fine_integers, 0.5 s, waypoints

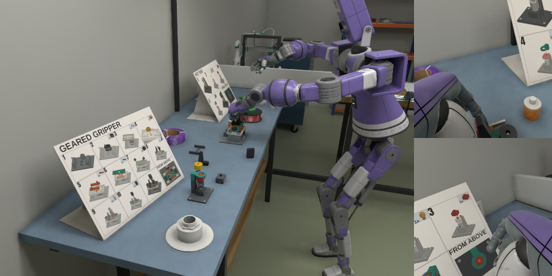R 496 -371 226, 66 24 -71, 34 -94 0, 30, tips 16 16 107, 16 78 108, 6 44 74, -10 40 66. L 635 65 90, -12 -41 -90, -94 34 -3, 19, tips 15 -22 125, 15 -69 125, 6 -43 74, -10 -40 66. Base. Camera 845 1620 657, -4 -92 -39, -100 4 0
49595,-37054,22580,-27409,-4857,-11337,2967,1569,1616,10680,1598,7778,10766,644,4390,7405,-982,4043,6584,63511,6505,8999,15798,-22729,3863,1880,1481,-2239,12451,1542,-6925,12497,621,-4312,7375,-985,-3997,6594,0,0,0

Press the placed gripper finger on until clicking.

49710,-37030,22584,-27412,-4856,-11334,2969,1561,1586,10662,1569,7826,10698,645,4391,7415,-982,4003,6506,63490,6798,9361,15801,-22650,3536,2148,1485,-2254,12450,1326,-7475,12611,613,-4323,7397,-988,-4019,6576,1,-10,-1
